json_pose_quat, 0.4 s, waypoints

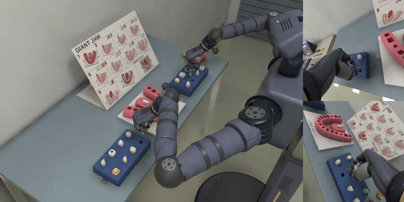R 505 -206 121, 0 0 -100, 81 59 0, 4, tips 15 33 124, 16 60 125, 6 44 65, -10 41 58, -21 40 52. L 484 285 122, 1 0 -100, -87 -49 -1, 4, tips 15 -33 124, 16 -59 126, 7 -44 67, -10 -41 59, -21 -40 53. Base. Camera 15 943 1020, 40 -62 -68, -84 -55 1
{"right": {"position": [0.505, -0.206, 0.121], "rotation": [0.001, 0.453, 0.892, 0.000], "gripper": 0.004, "thumb": [0.015, 0.033, 0.124], "index": [0.016, 0.060, 0.125], "middle": [0.006, 0.044, 0.065], "ring": [-0.010, 0.041, 0.058], "little": [-0.021, 0.040, 0.052]}, "left": {"position": [0.484, 0.285, 0.122], "rotation": [0.003, -0.864, 0.504, -0.003], "gripper": 0.004, "thumb": [0.015, -0.033, 0.124], "index": [0.016, -0.059, 0.126], "middle": [0.007, -0.044, 0.067], "ring": [-0.010, -0.041, 0.059], "little": [-0.021, -0.040, 0.053]}, "base": [0.000, 0.000, 0.000]}

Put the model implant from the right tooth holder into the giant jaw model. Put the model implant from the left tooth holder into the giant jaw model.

{"right": {"position": [0.554, -0.132, 0.138], "rotation": [0.001, 0.226, 0.974, -0.001], "gripper": 0.000, "thumb": [0.017, 0.049, 0.119], "index": [0.019, 0.045, 0.119], "middle": [0.006, 0.045, 0.062], "ring": [-0.010, 0.043, 0.056], "little": [-0.022, 0.041, 0.051]}, "left": {"position": [0.534, 0.192, 0.132], "rotation": [0.000, -0.807, 0.590, -0.002], "gripper": 0.000, "thumb": [0.017, -0.049, 0.118], "index": [0.019, -0.043, 0.119], "middle": [0.007, -0.044, 0.063], "ring": [-0.010, -0.042, 0.056], "little": [-0.021, -0.041, 0.052]}}
